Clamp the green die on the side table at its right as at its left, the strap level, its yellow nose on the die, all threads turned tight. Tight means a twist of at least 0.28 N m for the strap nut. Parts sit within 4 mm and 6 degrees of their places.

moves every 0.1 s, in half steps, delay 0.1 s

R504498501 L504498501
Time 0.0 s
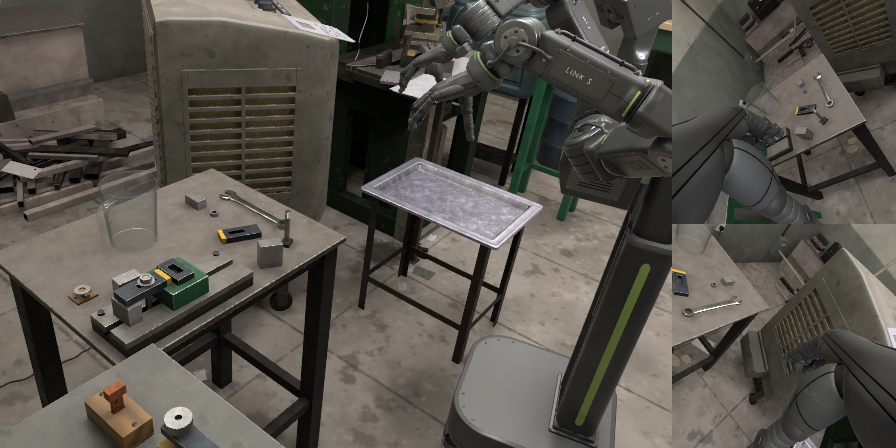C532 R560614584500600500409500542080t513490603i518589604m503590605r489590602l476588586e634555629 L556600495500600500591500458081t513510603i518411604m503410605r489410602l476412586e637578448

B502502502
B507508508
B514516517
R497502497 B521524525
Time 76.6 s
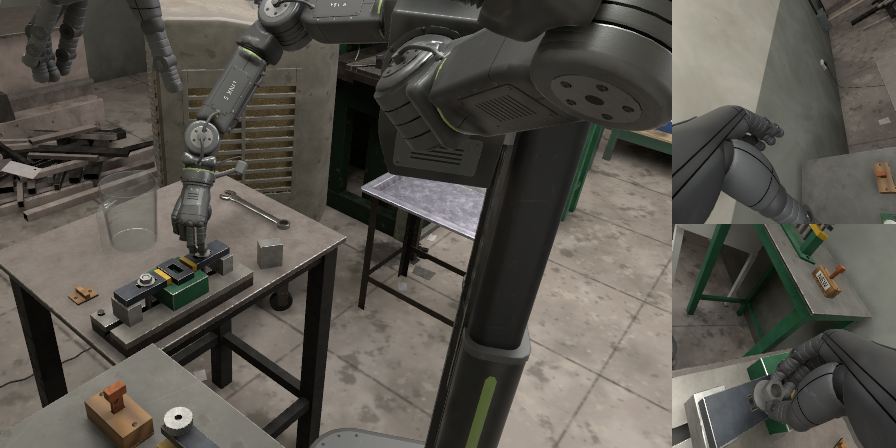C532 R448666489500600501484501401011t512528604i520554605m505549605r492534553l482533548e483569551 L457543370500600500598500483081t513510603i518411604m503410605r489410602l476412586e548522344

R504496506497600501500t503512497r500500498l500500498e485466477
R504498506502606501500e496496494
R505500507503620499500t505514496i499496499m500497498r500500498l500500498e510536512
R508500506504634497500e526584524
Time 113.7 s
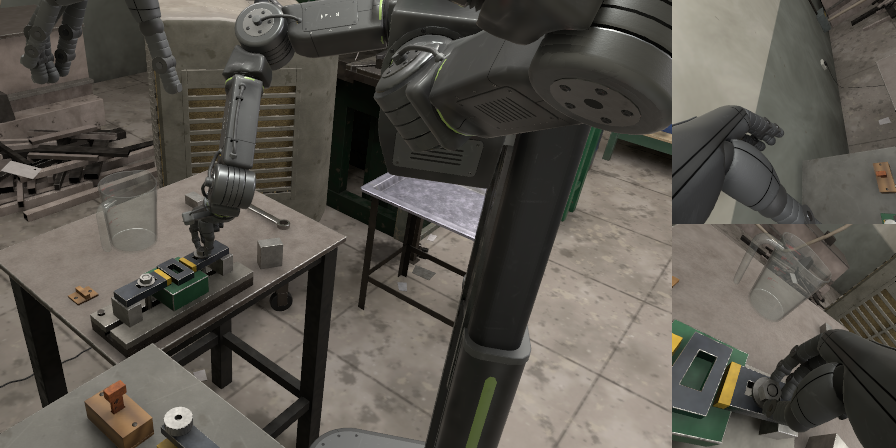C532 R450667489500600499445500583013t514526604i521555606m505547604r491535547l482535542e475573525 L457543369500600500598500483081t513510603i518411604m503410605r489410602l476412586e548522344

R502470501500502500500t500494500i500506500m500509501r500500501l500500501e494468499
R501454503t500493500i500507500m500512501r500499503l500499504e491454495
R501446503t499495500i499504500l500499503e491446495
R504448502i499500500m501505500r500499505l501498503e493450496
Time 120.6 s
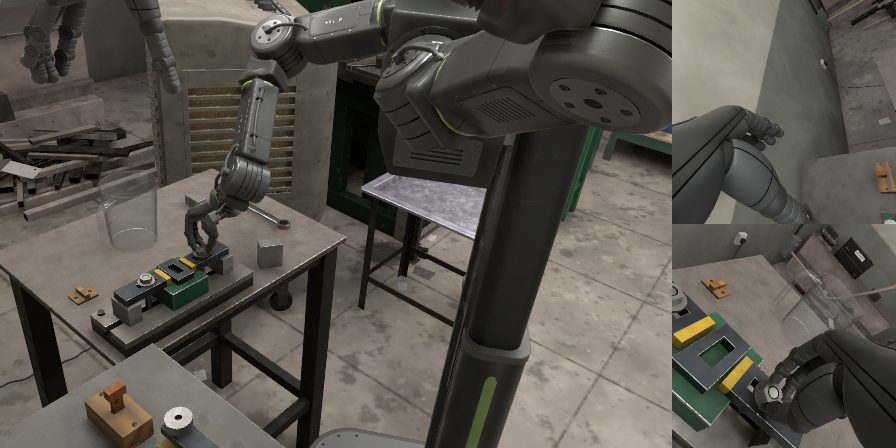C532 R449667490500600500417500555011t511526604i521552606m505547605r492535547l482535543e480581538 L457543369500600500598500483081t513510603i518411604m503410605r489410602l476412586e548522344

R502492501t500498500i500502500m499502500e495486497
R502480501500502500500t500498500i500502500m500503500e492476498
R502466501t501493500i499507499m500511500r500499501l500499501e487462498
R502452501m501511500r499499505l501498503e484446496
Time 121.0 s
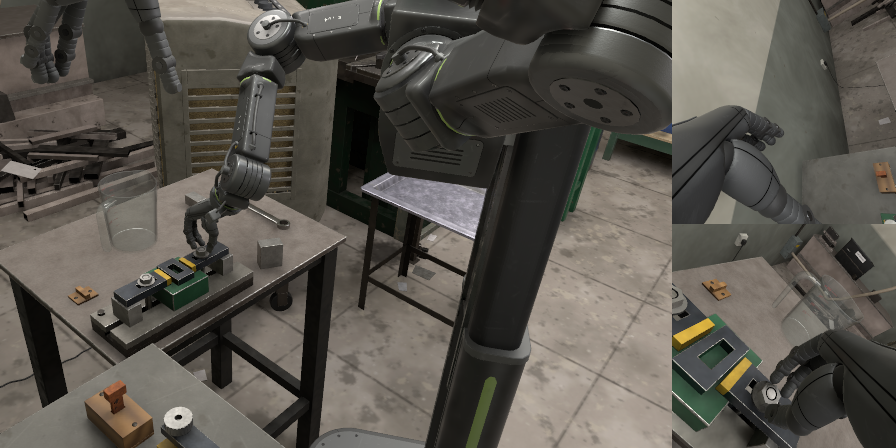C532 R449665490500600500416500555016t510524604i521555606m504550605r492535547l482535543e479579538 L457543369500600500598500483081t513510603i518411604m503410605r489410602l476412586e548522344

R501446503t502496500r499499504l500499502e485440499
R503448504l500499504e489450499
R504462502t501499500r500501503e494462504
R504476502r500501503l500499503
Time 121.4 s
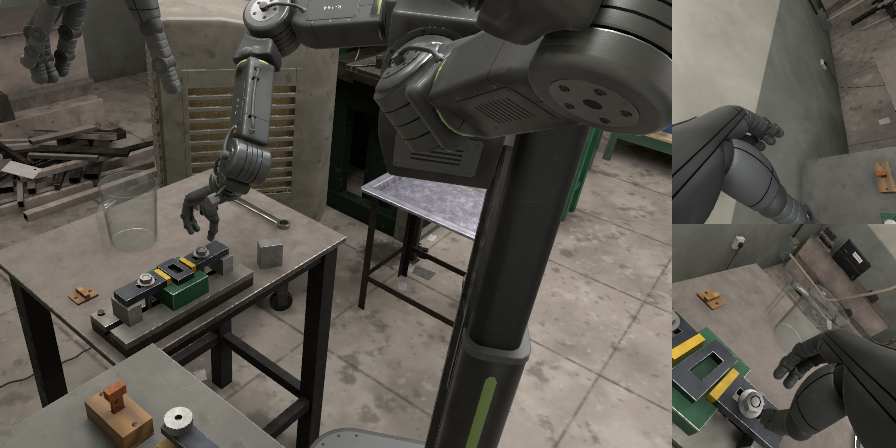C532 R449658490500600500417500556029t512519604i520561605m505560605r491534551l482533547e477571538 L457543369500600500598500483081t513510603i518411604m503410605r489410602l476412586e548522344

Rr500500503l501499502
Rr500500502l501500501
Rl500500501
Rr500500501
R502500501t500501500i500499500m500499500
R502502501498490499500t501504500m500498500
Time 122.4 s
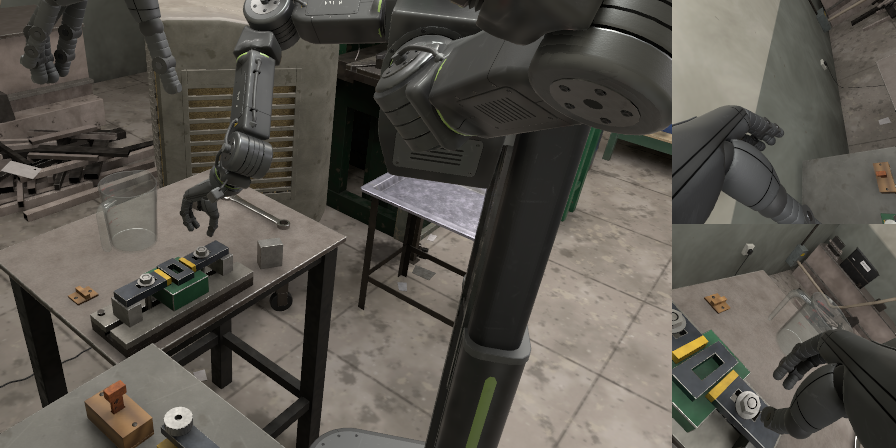C532 R449656489500600500413500550027t513520604i520560605m505559605r492534555l482533550e477568539 L457543369500600500598500483081t513510603i518411604m503410605r489410602l476412586e548522344

R500510500499452502500m500502501r500500501e504486518
R500510500500452500500m500503501r500500501e508492524
R502508501500452500500e513502531
R502510501500452500500e520512541
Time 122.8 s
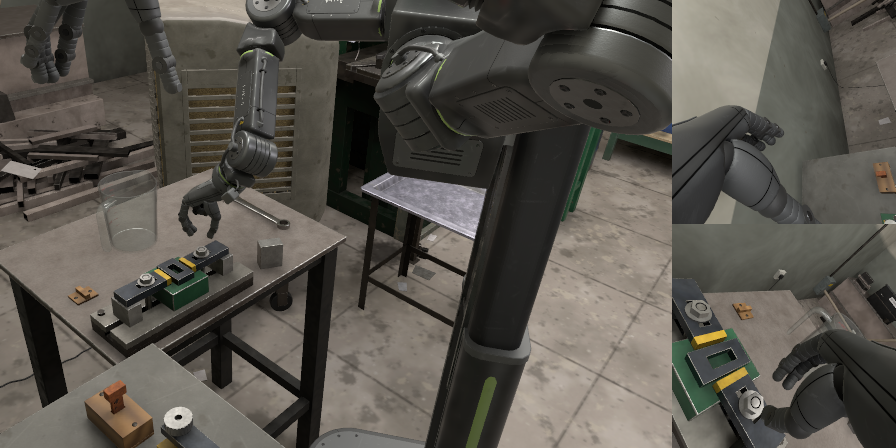C532 R448658489500600500403500524025t513521604i520558605m505559605r492534556l482533550e478566542 L457543369500600500598500483081t513510603i518411604m503410605r489410602l476412586e548522344

R502510501498452499500e524518546
R501510503499452502500e525520544
R501510503499452502500e526520542
R501510503499452502500e525516539
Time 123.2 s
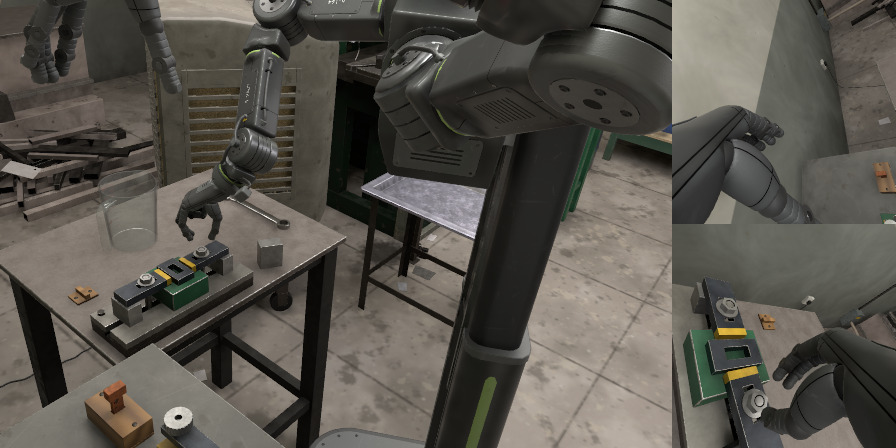C532 R448660489500600500400500497026t513520604i520558605m505559605r492534556l482533550e481569548 L457543369500600500598500483081t513510603i518411604m503410605r489410602l476412586e548522344

R500508500498450499500e526516538
R500510500498450499500e522514531
R501510503500452500500e521514529
R499510502499452502500e518512522
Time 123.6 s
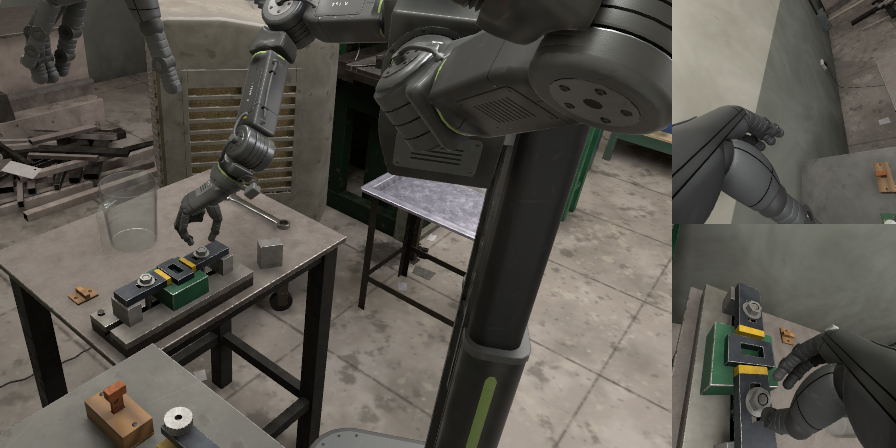C532 R448662489501600500404501471026t513520604i520558605m505559605r492534556l482533550e485571554 L457543369500600500598500483081t513510603i518411604m503410605r489410602l476412586e548522344

R502510501499452502500e512508515
R502512501497460501500e507504508
R502514501497468501500e500500500
R502516501e499506497
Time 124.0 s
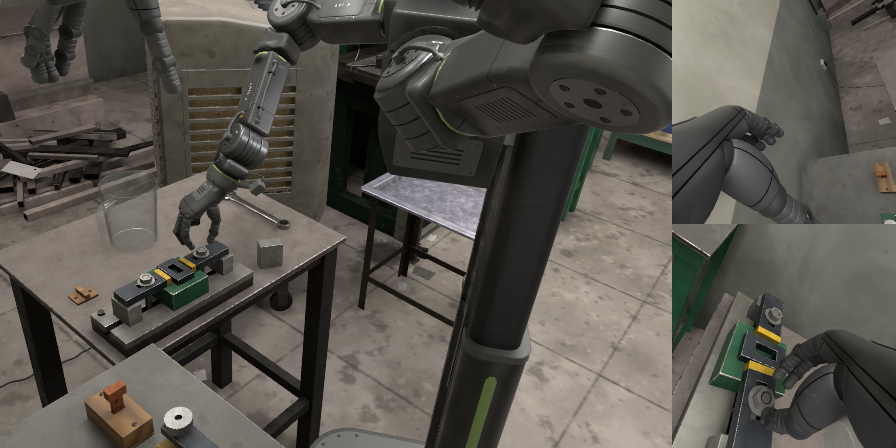C532 R448663489500600500414500449026t513520604i520558605m505559605r492534556l482533550e487572557 L457543369500600500598500483081t513510603i518411604m503410605r489410602l476412586e548522344

R502518501500490500500e500512496
R502514501
hold
hold
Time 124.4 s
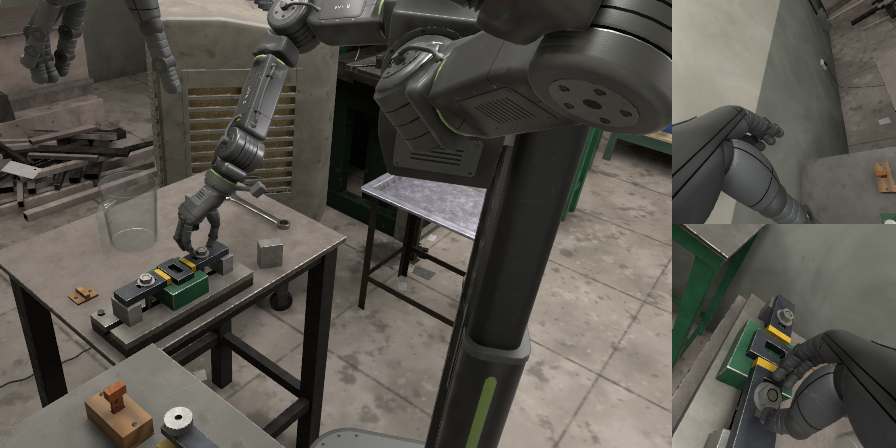C532 R448666489500600499420500440026t513520604i520558605m505559605r492534556l482533550e487574557 L457543369500600500598500483081t513510603i518411604m503410605r489410602l476412586e548522344

hold
hold
Rt500504500i500496500m500495500
hold
Rt500504500i500496500m500495500
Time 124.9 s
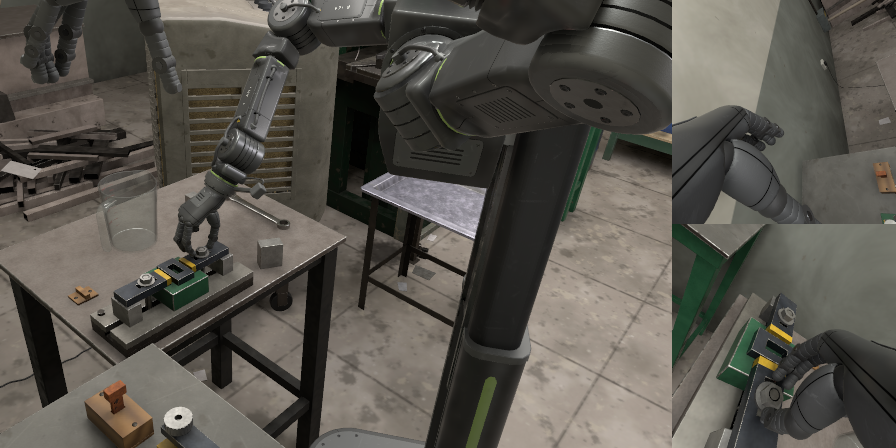C532 R448667489500600500420500440025t513520604i520558605m505558605r492534556l482533550e487574557 L457543369500600500598500483081t513510603i518411604m503410605r489410602l476412586e548522344

Rt500504500i500496500m500495500
Ri500496500m500495500
Rt500498500i500496500m500495500
Ri500501500m500495500
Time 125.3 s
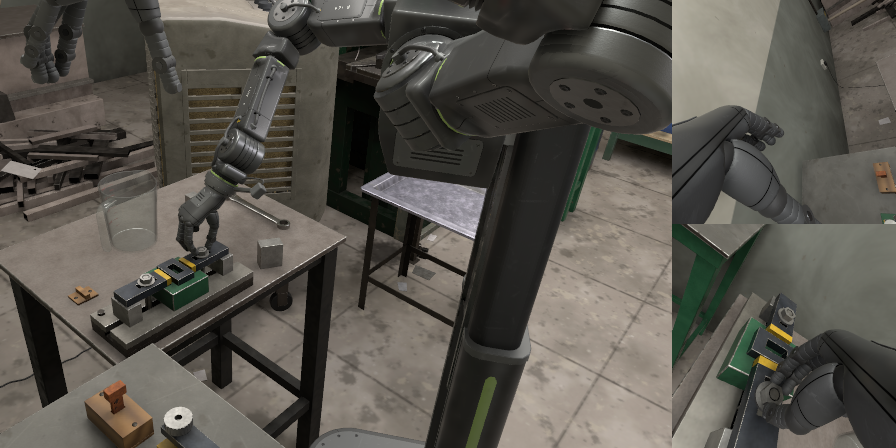C532 R448667489500600500420500440015t513524604i520553605m505551605r492534556l482533550e488574557 L457543369500600500598500483081t513510603i518411604m503410605r489410602l476412586e548522344

Rm500495500
Rt500505499i500498499m500499499
Rt501511498i499494499m500497498r500500498l500501499
Rt501515496i499492498m500495496l500500498
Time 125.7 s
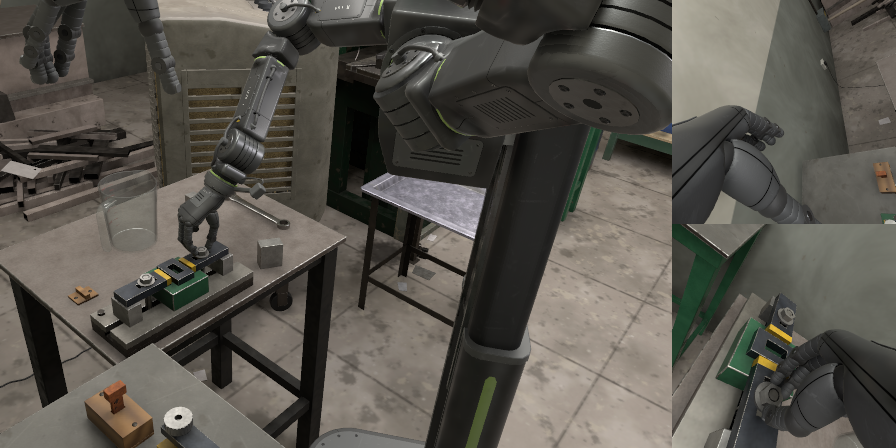C532 R448667489500600500420500440015t513523604i520553605m505548606r492534556l482533550e487574557 L457543369500600500598500483081t513510603i518411604m503410605r489410602l476412586e548522344

Rm500494497r500500497
Rt501513496i499492497m499493497l501500498
Rr500500498l501500498
Rm500494497r500500498
Rr500500498l500500498
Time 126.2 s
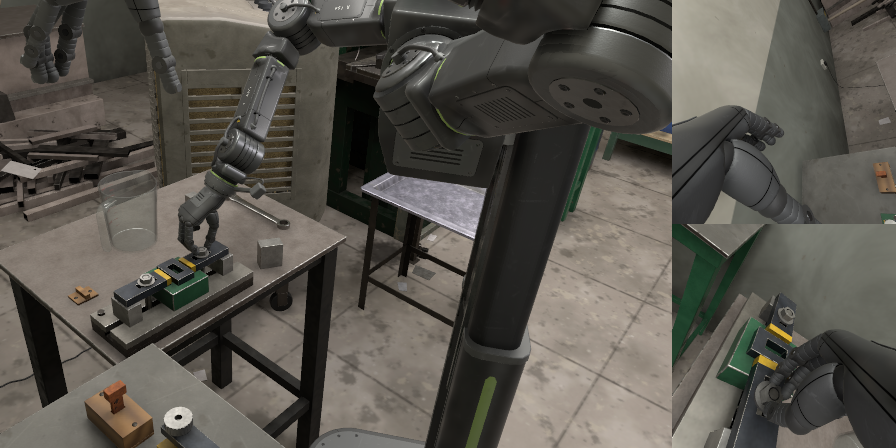C532 R448667489500600500420500440011t512525604i520551605m505546604r492534552l483533547e488574557 L457543369500600500598500483081t513510603i518411604m503410605r489410602l476412586e548522344

hold
Rt502516495i498491497r500500498l500500498
R504498502500506500500t502518494i498490497m499494497r500500498
R504498502500520500500t502519493i498489496m499493496l500501499
R504498502500532500500r500501499l500501499
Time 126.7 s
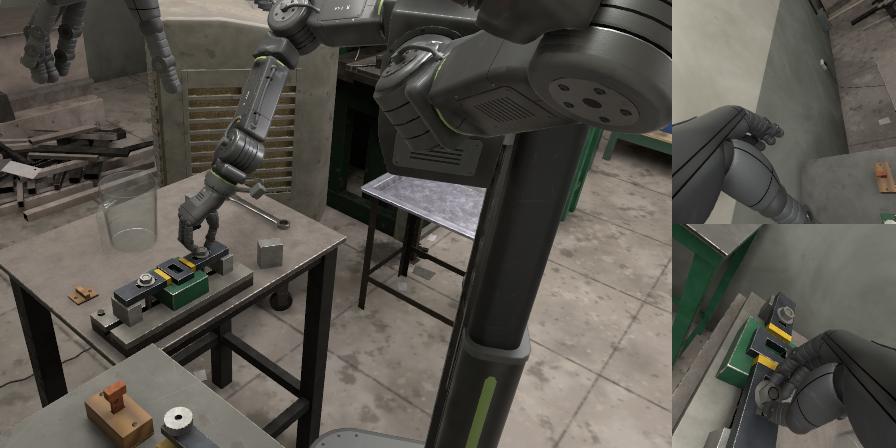C532 R448667489500600500420500441011t513526604i520551605m505547605r492533549l482533544e488574557 L457543369500600500598500483081t513510603i518411604m503410605r489410602l476412586e548522344

R504500502500542500500t502513496i498491497m500495498r500501499
R504500502500544500500t503514496l500501499
R505500503500546500500t504516495i498490497m500493497r499501499e507528495
R505498503500546500500t505519493i498489496m500492496
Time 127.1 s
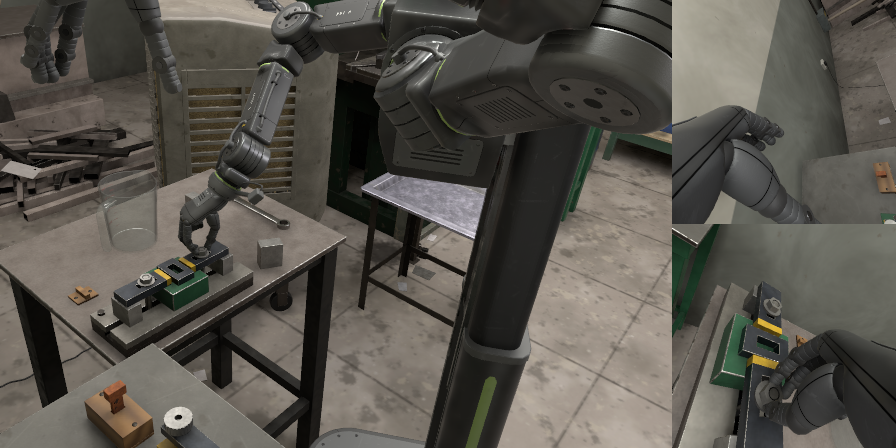C532 R448667489500600500410500457010t511526604i520551605m505547605r492534548l482534543e489579557 L457543369500600500598500483081t513510603i518411604m503410605r489410602l476412586e548522344

R505500503500546500500
R505500503500548500500i497488496m499491496r500501499
R506500501500548500500
R506500501500548500500e498526481
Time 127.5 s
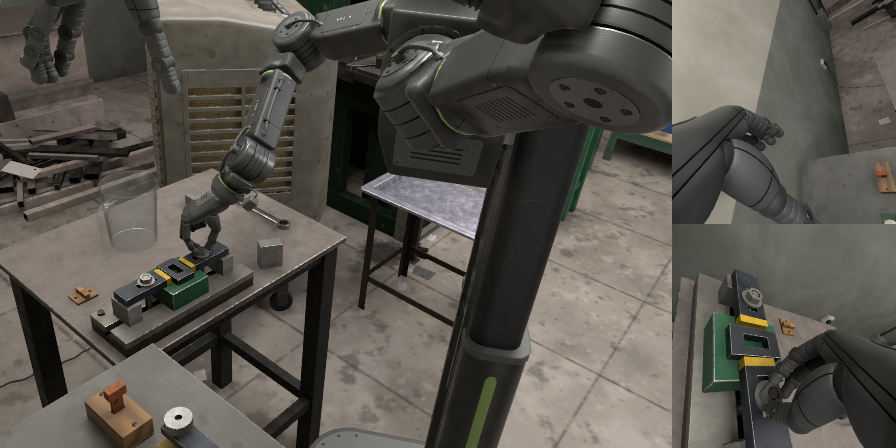C532 R448667490500600500401500485010t511527604i521551605m505548605r491535547l482535543e490583556 L457543369500600500598500483081t513510603i518411604m503410605r489410602l476412586e548522344

R505500503500546500500
R505500503500540500500t507517494i497487495
hold
hold
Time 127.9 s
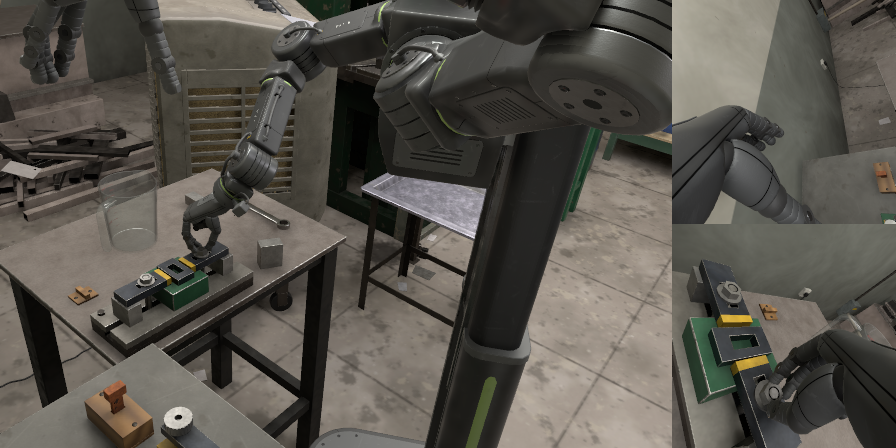C532 R448667489500600499400500509009t510528603i521551606m504548605r491536547l482535543e490587553 L457543369500600500598500483081t513510603i518411604m503410605r489410602l476412586e548522344

hold
R504500502500502500500
hold
Rt507514496i497489496m500493497
Rt503505499i499496499m500497499
R504500502500498500500t500499500i500501500m500501500
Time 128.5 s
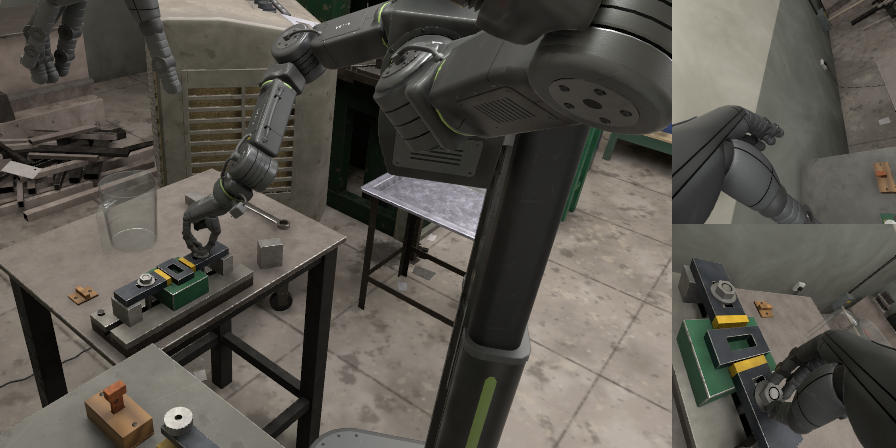C532 R448667489500600499401500512010t510527604i521552606m504548605r491536547l482535543e490588552 L457543369500600500598500483081t513510603i518411604m503410605r489410602l476412586e548522344

Ri500501500m500501500
R504498502t500498500i500502500m500502500
R504488502t500498500i500502500m500502500
R501474503500502500500t501495500i500504499m500506499r500500501l500500501
R501458503t502493500i499507499m500510499r500500503l500500502e492474507
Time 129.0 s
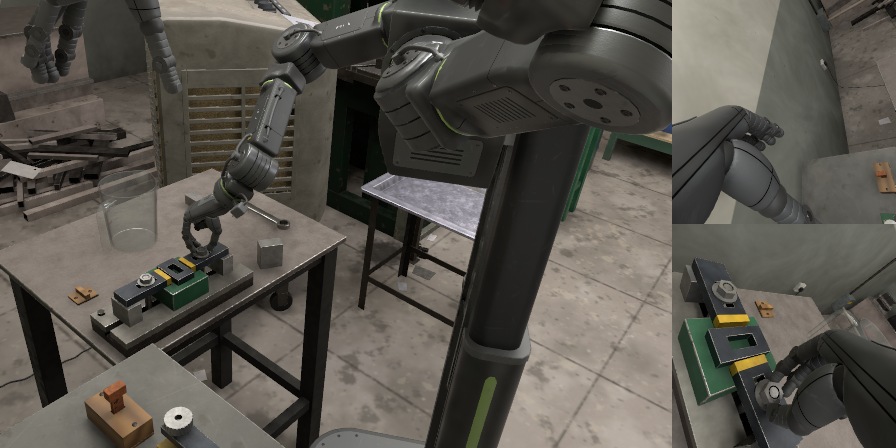C532 R449667490500600500401500511014t510525604i521555606m504551606r491536547l482535543e490588553 L457543369500600500598500483081t513510603i518411604m503410605r489410602l476412586e548522344

R501446503i499506500m501509500r500499503l500499503
R502446501i499503500m501505500r500498505l501498505
R504454502t501499501r500500503l500499503
R502470501r500500503l500500502
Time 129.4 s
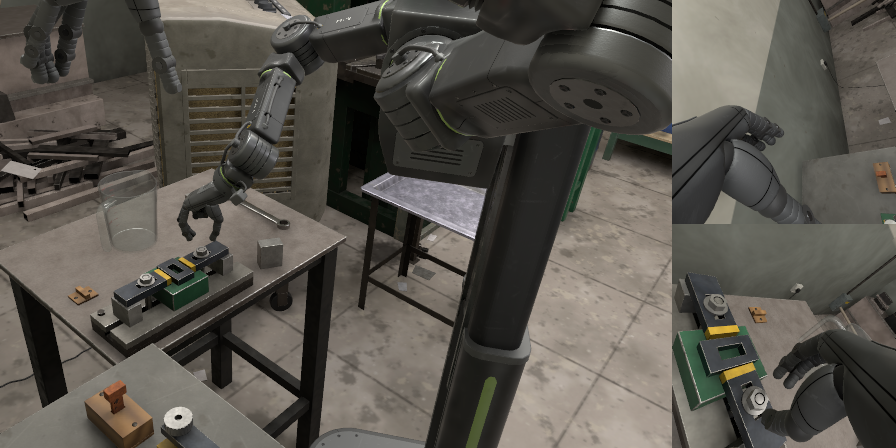C532 R449659490500600500401500512029t511519604i520561605m505561605r492534551l482533546e489584554 L457543369500600500598500483081t513510603i518411604m503410605r489410602l476412586e548522344

Rl500500501
Rr500500502l500500501
Rl500500501
Rr500500501l501500501
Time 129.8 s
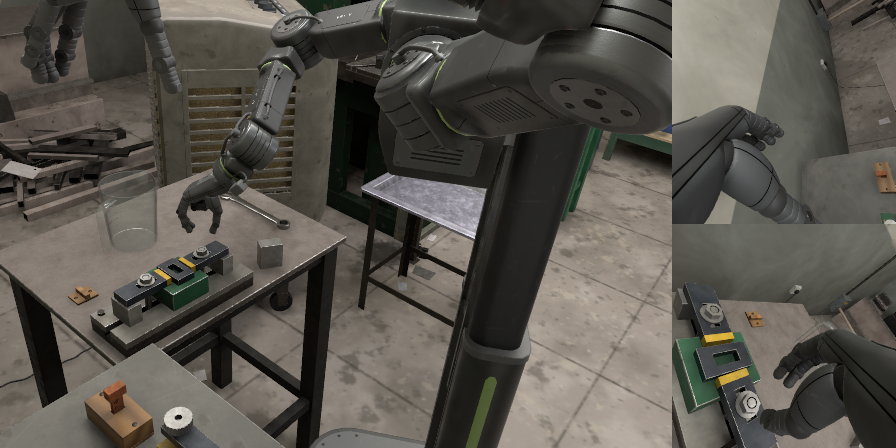C532 R449656490500600500401500512030t512518605i520561605m505561605r492534554l482533548e489582555 L457543369500600500598500483081t513510603i518411604m503410605r489410602l476412586e548522344

hold
R504494502r500499501
R504482502l500500501
R504474502
R502470501
R502474501
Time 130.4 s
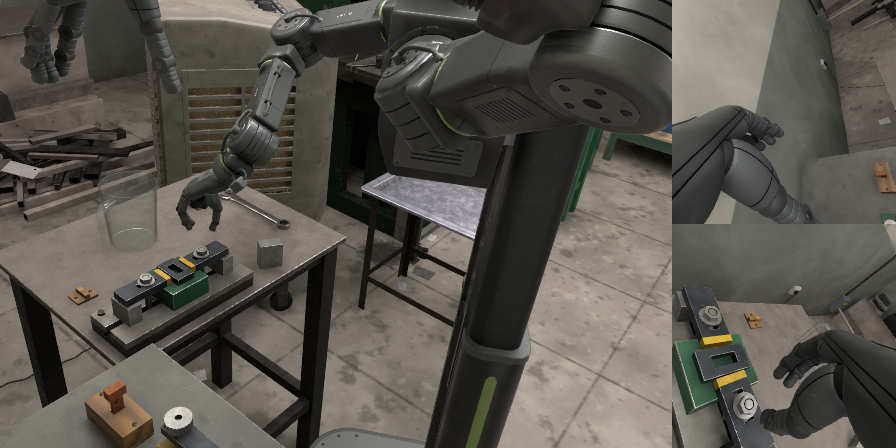C532 R449654490500600500401500512030t512518605i520561605m505561605r492534555l482533550e489581556 L457543369500600500598500483081t513510603i518411604m503410605r489410602l476412586e548522344

hold
hold
hold
hold
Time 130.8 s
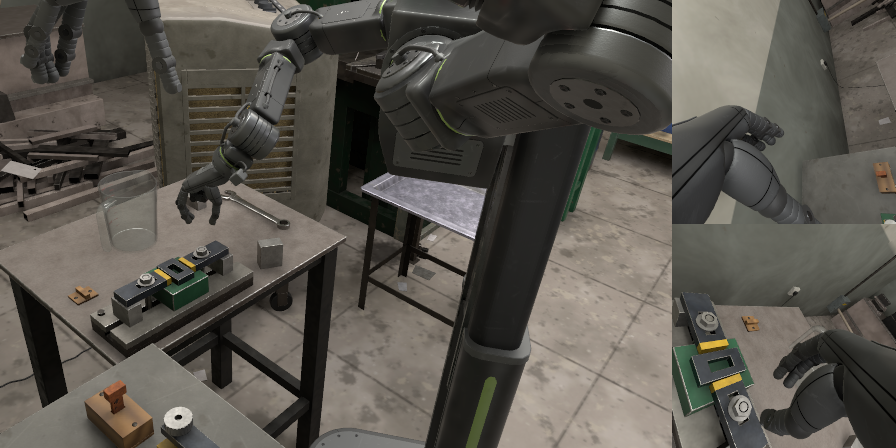C532 R449651490500600500401500512030t512518605i520561605m505561605r492534556l482533550e489579556 L457543369500600500598500483081t513510603i518411604m503410605r489410602l476412586e548522344

hold
B496494501
B491484502
B487477503
B490482503
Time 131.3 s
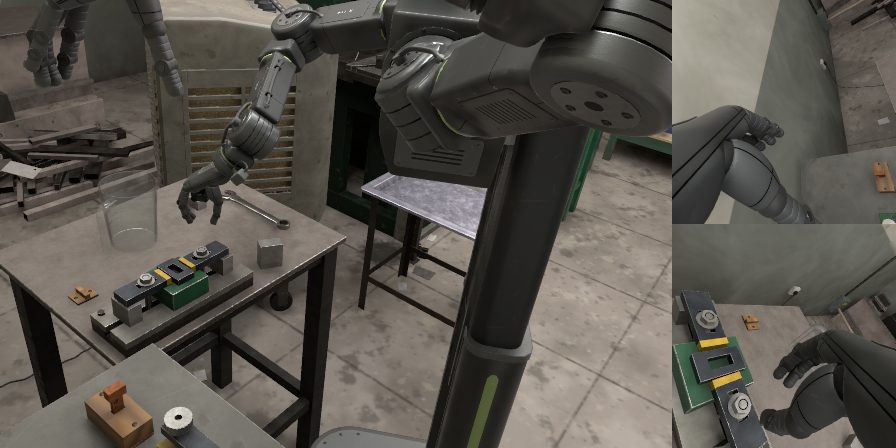C532 R449651490501600500401501512030t512518605i520561605m505561605r492534556l482533550e491579559 L457543369501600501598499483081t513510603i518411604m503410605r489410602l476412586e550522346

hold
hold
hold
hold
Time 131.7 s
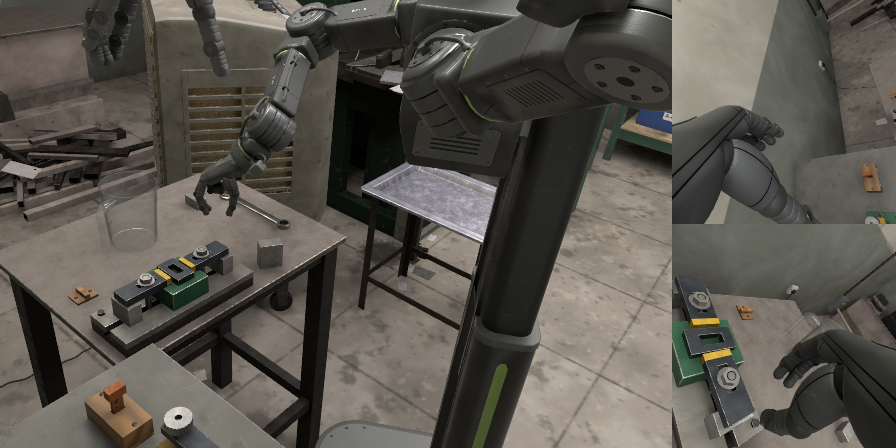C532 R455650497500600499401500512030t512518605i520561605m505561605r492534556l482533550e494579562 L465542378500600499599500483081t513510603i518411604m503410605r489410602l476412586e554522350

hold
hold
hold
hold
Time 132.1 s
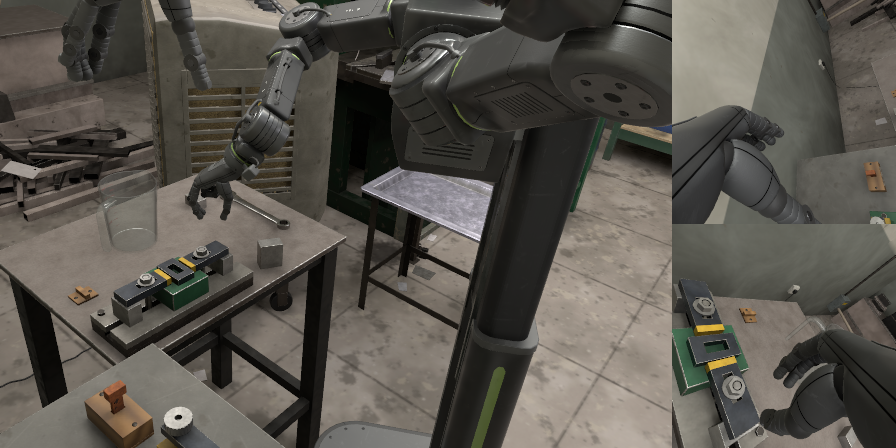C532 R453651495500600500401500511030t512518605i520561605m505561605r492534556l482533550e494579562 L463543374500600500599500483081t513510603i518411604m503410605r489410602l476412586e554522350

hold
R499500497
hold
hold
